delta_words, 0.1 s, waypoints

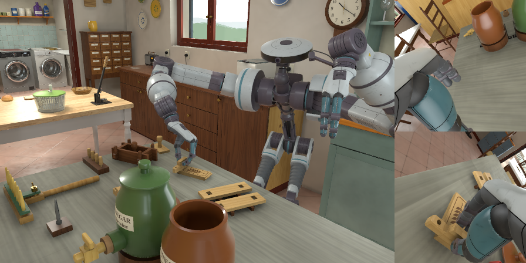R -53 568 1257, -13 96 -25, 87 -1 -50, 13, tips 21 39 153, 29 72 155, 6 73 155. L 392 281 894, 0 100 0, 39 0 92, 109, tips 22 7 153, 30 -122 155, 6 -123 154. Base. Camera 619, 0 33 95, 100 -1 0

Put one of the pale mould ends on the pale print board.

R down 2 cw 1 open 1t500500499i500500500m500500500 L left 28 down 44 away 24 ccw 8 close 18t500489500i500509500m500511500 B500500500
